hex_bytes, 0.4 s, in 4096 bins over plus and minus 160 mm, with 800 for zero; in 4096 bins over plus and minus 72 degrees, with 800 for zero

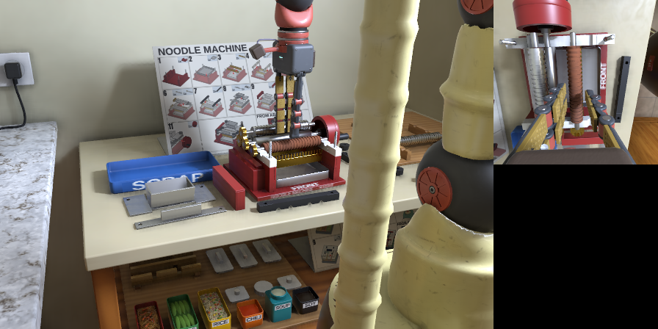R 96 302 952, 0 100 -2, 40 -2 -92, 30. Camera 432, 0 38 92, 100 0 0

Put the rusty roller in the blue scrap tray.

7FD8068D38077F780EC54
